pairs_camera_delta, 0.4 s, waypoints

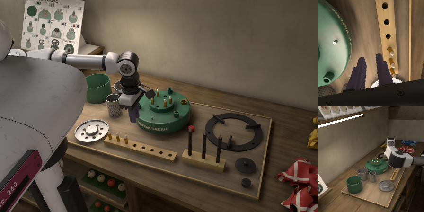R -90 41 1046, 5 80 60, -35 57 -74, 19. Base. Camera 779, -5 -80 -60

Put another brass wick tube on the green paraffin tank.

position x=-37 y=+59 z=-1 rotation rx=-0.4 ry=+4.9 rz=+3.5 | base forward=+0 left=+0 turn_left=+0.0
